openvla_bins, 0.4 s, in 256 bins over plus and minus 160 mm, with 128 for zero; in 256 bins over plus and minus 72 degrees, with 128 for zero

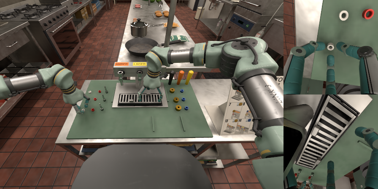R 44 6 664, -7 69 72, 3 73 -69, 109, tips 0 -62 147, 54 31 147, -54 31 147. L -343 78 657, 0 66 75, 70 -53 48, 28, tips 0 22 146, 19 -11 147, -19 -11 147. Base. Head 0 48. Camera 1383, 0 -67 -75

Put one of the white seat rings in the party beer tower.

128 128 127 128 128 128 196 128 128 128 128 128 128 128 128 128 128 132 133 128 128 128 50 128 128 128 128 128 128 128 128 128 128 128 128 128 128
